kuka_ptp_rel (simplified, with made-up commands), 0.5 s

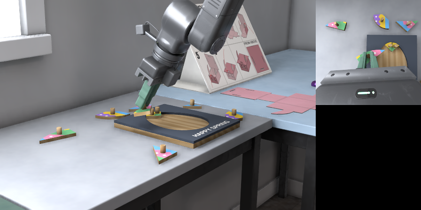R joints 13 54 97 -97 -6 -95, 662 -105 860, 48 0 -88, 1 -100 0, 11. Torso joints 491. Camera 24 795 1158, 53 -80 -27, -83 -55 0

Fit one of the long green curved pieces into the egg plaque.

PTP_REL {A1 -3.67, A2 0.29, A3 -0.65, A4 17.50, A5 11.70, A6 4.09}
GRIP(0.0)
